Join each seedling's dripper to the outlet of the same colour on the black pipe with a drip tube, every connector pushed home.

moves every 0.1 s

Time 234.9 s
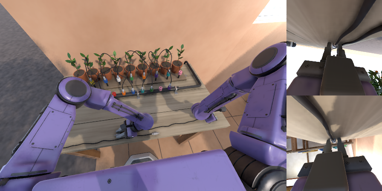C555 R622661323575564514482500598022e594543308 L464661294424564486519500402022e445568303

hold
hold
hold
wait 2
R497486502 L503487502500499499500
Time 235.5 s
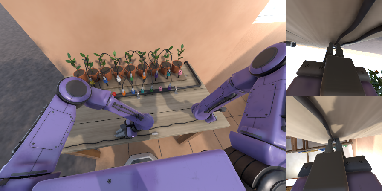C555 R622660323575564514482500598012e594543309 L464661294424564485519500402012e445568303

R494470504501501502500 L507473505501499497500e496478498
R490453510502503506500 L513459511503498494500e488468497
R486444515504506511500e511446454 L518452516506497490500
R484440522506509515500e514448446 L523450522507495487500
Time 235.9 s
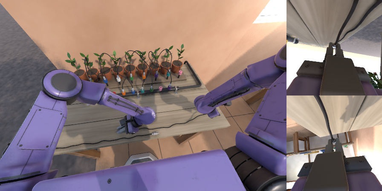C555 R619646326571569513486496599012e595531301 L469648297430570486521502402012e442560302

R482440528507510517500e515456444 L527452528508495485500
R481442534507510518500e515466447 L530455533508495484500
R480443539507510518500e514477454 L532458536509495483500
R479445543507511519500e515487463 L533461539510494482500
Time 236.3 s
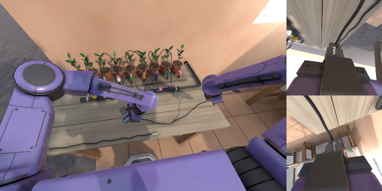C555 R613628337558581511499487599012e599518284 L478634307444582489528507404012e436551300

R478447545508511520500 L535464541510494482500
R478450547508511521500 L536466543510494481500
R478453548508511521500 L537469545510494481500
R478456549508511521500e510507500 L537471546510494481500e497502501
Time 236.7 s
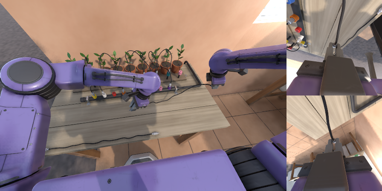C555 R606612352540591513515480597012e603517277 L489623321462592496536510407012e434548298

R478460550509512521500e508510507 L537474545510494481500e499506502
R478464550509512521500e507512512 L537478545511493480500e501509503
R478468549509512521500 L536481545511494480500e502509503
R479472548509512521500 L536483544511494480500e503512504
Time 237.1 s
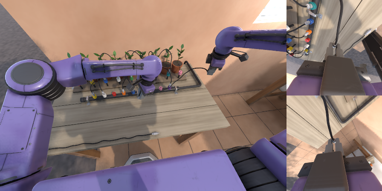C555 R600602365523596516530477593012e605520280 L500617333480598503544512411012e435549299

R480475547509512521500 L535486544511494480500e505514505
R480480546509512521500 L535489542511494481500e505514504
R480484545509511521500 L534492541511494481500e505516504
R481489544509511521500 L533495540511494480500
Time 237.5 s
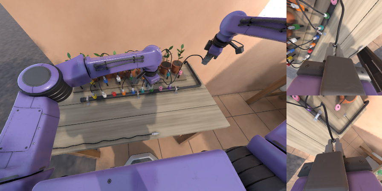C555 R593595380504597523547478585012e605525286 L511613347500599513552512415012e437554300

R482493543509512521500 L532498539511494480500
R483498541508512521500 L530501537511493480500
R483502539509512521500 L529504535511493480500
R484508536509512521500 L528507533511494480500e501522504
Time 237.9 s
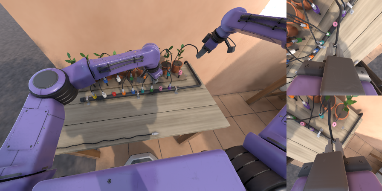C555 R587593395483593534563484576012e605530292 L521612360521594527561508422012e438559302

R485514534509512521500 L527511531511494480500
R487521531509512521500 L525516528511494480500
R488528529508512520500 L523521526510494481500
R489537526508511519500 L521528524509494482500
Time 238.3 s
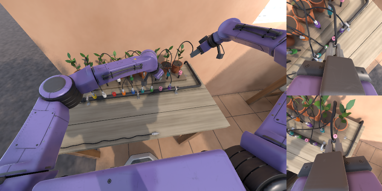C555 R582599405468583545575494566012e606538297 L529617370538584539568504427012e438566302

R489546523507509516500 L520534521508495485500
R491556518505507511500 L517540516506497489500e510531501
R493562513 L514544512e513531499
R495561508 L510543507e513529498
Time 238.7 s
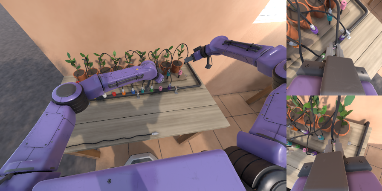C555 R580613410462577551580500560012e607548302 L534627375545577545570500429012e440575303

R496555504 L506539503
R497545501 L503532501
R499535499 L501525499
R499522499 L500515499
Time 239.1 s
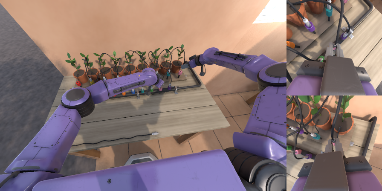C555 R579630411462576552580500560012e606556305 L535639376546577545570500429012e444581302

hold
hold
hold
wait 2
R500503499 L500504500
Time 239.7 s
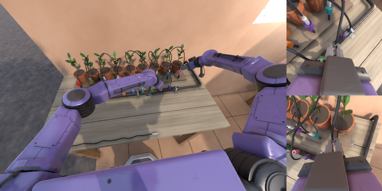C555 R579632411462576552580500560012e606557306 L535640376546577545570500429012e444582302

R500507499 L500507500
R500509499 L500509500
R500508500 L500508500
R500506500 L500506500
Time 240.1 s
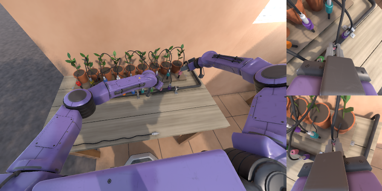C555 R579634411462577552580500560012e606558306 L535643376546577545570500429012e444583302

R500505500 L500505500
R500505500 L500505499
R500505499 L500505499
R500504499 L500504500
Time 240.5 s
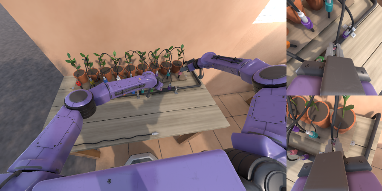C555 R579636411462576552580500560012e606559307 L535644376546576545570500429012e445584302

hold
L500503500
hold
hold
R500505500 L500506500
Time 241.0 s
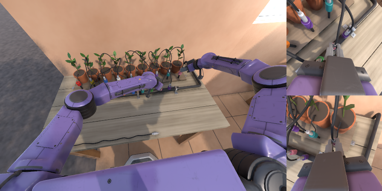C555 R579636411462576552580500560012e606559307 L536644376546576546570500429012e445584302

R500509500 L500509500499500501500
R500514500498499499500 L500513500498500502500
R500519500496499498500 L500517500
R500522500 L500519501497500503500
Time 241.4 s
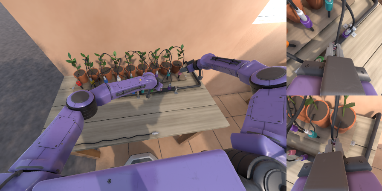C555 R579638413462576552580499560012e606561308 L536646377546576546571500429012e446584303

R500524500495500498500 L500521501e510513498
R500524500 L500521501496500503500e509510498
Le507510498
hold
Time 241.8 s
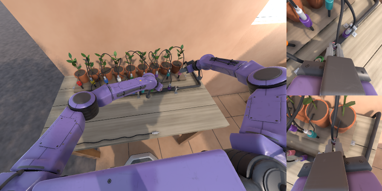C554 R580638414463576553581499559012e605562310 L536647378545576546571501429012e448586304

hold
hold
hold
R499510500497499499500 L501508501498500501500
R499501500499498501500 L500502501499500500500
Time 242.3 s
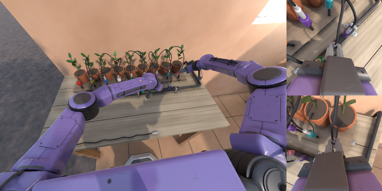C554 R580639413463576553581499559012e605562310 L536647378545577546571500429012e447586303

R499498500 L500500501
R499497500499499501518 L500498501500501500518
hold
hold
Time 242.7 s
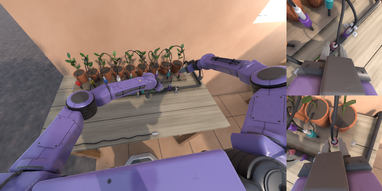C555 R579638411461577552580500560030e605560307 L535647376545577545571500429030e445585301

L499498499500500500500
R500498499 L499499499
R503494496 L497495496
R506489493 L493489493
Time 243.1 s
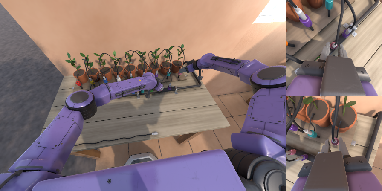C555 R579638411461577551580500560030e606560307 L535646376545577545570500429030e445584301

R509482488 L489482489
R509480486 L487480487e477488502
R507484488 L490484490
R504491493
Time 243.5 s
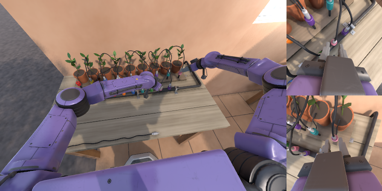C555 R582633408462577552580500560030e609556303 L532641373545577546571500429030e438581302

hold
hold
hold
hold
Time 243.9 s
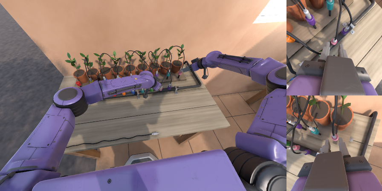C555 R582631407461577551580500560030e610555302 L531640372545577545570500429030e437580302

R506488491 L494494495
R511477481499499498500 L487488490499500502500
R514465468497496493500 L474482482497502507500
R512462460495493488500e513465469 L465480475494504511500e472477498
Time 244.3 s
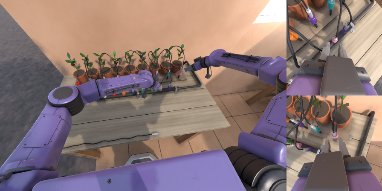C555 R584628404462577551580500560030e613550297 L529638370545577545570500429030e433577302

R508470466495493488500e513479474 L470485479495504511500e478482498
Re514499482 L481492487496503507500
R502495492e515515490 L492498495
Re515524494
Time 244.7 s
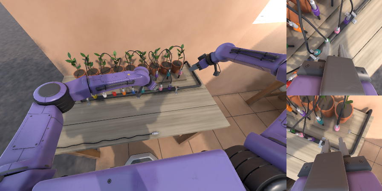C555 R587618394468583545575493565030e618547291 L521633365538584540567504426030e428573302

Re514526495
Re512525495
Re510524496
Re509525496
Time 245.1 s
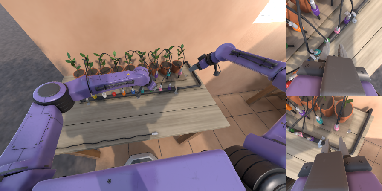C555 R587619394468583545575494565030e621555289 L520633364538584539567504426030e428573302

Re508524496
Re507524496
R501499497500499499492e506519496 L498499498499500501492
R497492483497496494500e507512492 L482496488497502506500
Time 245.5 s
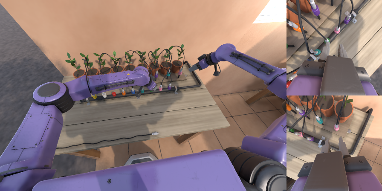C555 R587619394468584545575493566025e623562288 L520633364538584539567504426025e428573301

R494485467495493487500 L463491477494504512500
R487482454492490482500 L446490467492506517500e468477491
R482483448492489479500 L437490460490507520500e465474488
R477489446491488479500 L433493457490508521500e465475486
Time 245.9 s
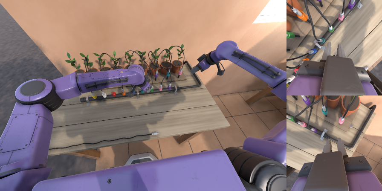C555 R584614382478590537568487572022e626562284 L507631356527591531563508423022e420567299

R473494447491488479500 L432495457489507521500e464475483
R470499447491488479500 L431497457490507520500e464479481
R467502448491489480500 L431499456490507519500e465480479
R464505448491489480500 L430500456490507519500e465482477
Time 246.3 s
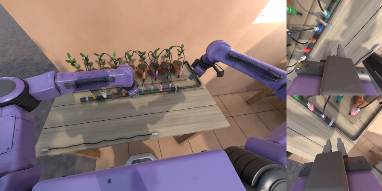C555 R576613366496596527554479581022e627560283 L486629342509598520554512417022e408560293

R461507448491490481500 L430501455490506519500e467484476
R460509449491490481500 L431502456490506519500e469486475
R459511449491490482500 L431503456490506518500e469488473
R458513450492490482500 L431505456490506518500e470491472
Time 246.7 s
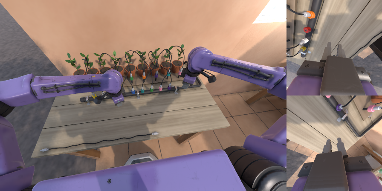C555 R563615350513597519541477588022e622555288 L465630329491599511546514412022e397555286

R457514451492490482500 L431505456491506517500e471493470
R457516451492490482500 L431506456491506517500e471495468
R456517452492490483500 L432507456491506517500e470498466
R456518452492491483500 L432508456491505517500e472501465
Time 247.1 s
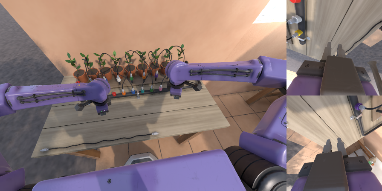C555 R550620335530594514526478594022e609546299 L443631315473596503537513408022e387553275

R456519454493491484500 L433509456491505517500e472505463
R456521454493491484500 L433510456491505517500e473508461
R455523455493491484500 L433511456491506517500e475512459
R455524455492491484500 L433513457492506517500e475515455
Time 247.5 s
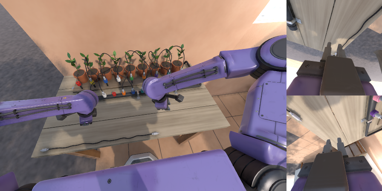C555 R536626321546588511513482597022e585539310 L422634302457590496530511405022e378556263

R455526455492491484500 L434514457492506517500e477521452
R456527456492490484500 L435516458492506517500
R457530457493490483500 L436518458491506517500
R459532459493490483500 L437521460491506518500
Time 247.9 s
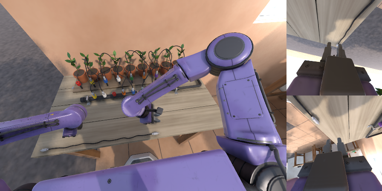C555 R522634307561579509500489599022e555542315 L401639289441581493522507403022e371563246

R463534462493490483500e416535490 L440523462491506518500
R469534468493491485500e431539488 L448525467492505517500
R478533475493492487500e449544490 L457525473493505514500
R487531484495494491500e471543496 L468525480495503510500
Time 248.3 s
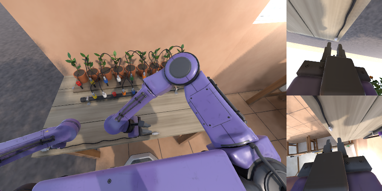C555 R511646296573567510489497599022e531554312 L384647278428569490516502401022e369572233

R495526490e489539502 L477522487497502506500
R499518495e499527504 L487515493
hold
hold
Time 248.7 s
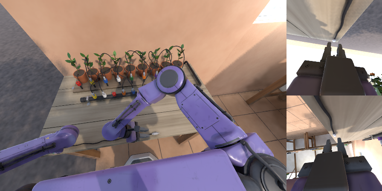C555 R510652293576564511486500599022e528564312 L378653275424564489514500401022e369574230

hold
hold
hold
R510503502500501500500 L489503499
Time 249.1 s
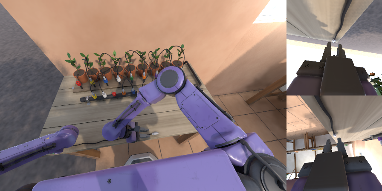C555 R510652293576564511486500599022e528564312 L378653275424564489514500401022e369574230

R519505504 L479505497
R527507505500502500500 L469507495500499500500
R529508504e522503510 L467508494e506515461
R526511504e520506509 L471511495e505510473
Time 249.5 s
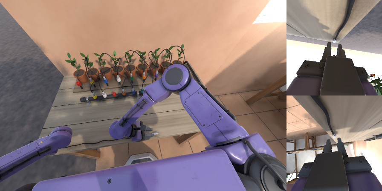C555 R517655295576564510487500599022e533564315 L369655274425565489515500401022e370579220

R522514503e514510507 L477514496
R515514502e509511504 L485514498e501501498
R508513501 L491512499
R503510500 L496510499
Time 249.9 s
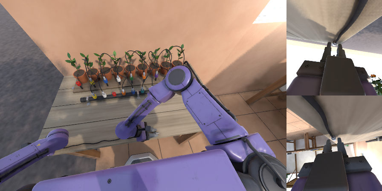C555 R522659295576564509487500599022e537567316 L364659273424564489515500401022e371579217

R501507500 L499507500
R500504500
hold
hold
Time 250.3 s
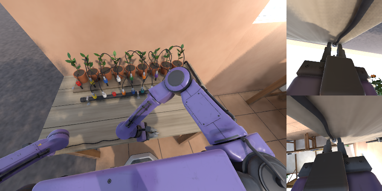C555 R522660296576564510487500599022e537569317 L364661273424564489515500401022e370579219

R500500500500500500478 L501501500500500500478
hold
hold
hold
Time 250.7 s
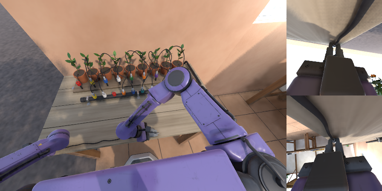C555 R522660295576564510487500599012e537569317 L364660273424564489515500401012e370579219

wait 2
R496487502500501500500 L502487502501499499500
R492473504501501502500e505477500 L505472506501499497500
R486459508502503506500e513465501 L507454514504496494500
R482452511503505511500e520461501 L508444521507494491500
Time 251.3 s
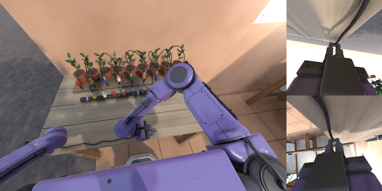C555 R521656296575565509488500599012e538563316 L365656274425565489515500401012e372581213

R478451517504506514500e526461501 L509439529510492489500
R475453522505507516500e528464500 L509439536512491487500
R472457526505507517500e526470499 L508442542512490486500
R470460528505508518500e526476499 L508444546512490485500
